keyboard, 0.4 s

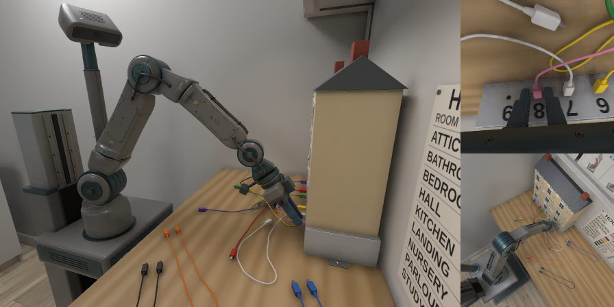R 180 344 563, 57 80 -18, 32 -1 95, 19. Base. Camera 1268, 0 26 96, 100 2 0

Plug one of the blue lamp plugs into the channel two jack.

> a1 r2 w1 z4
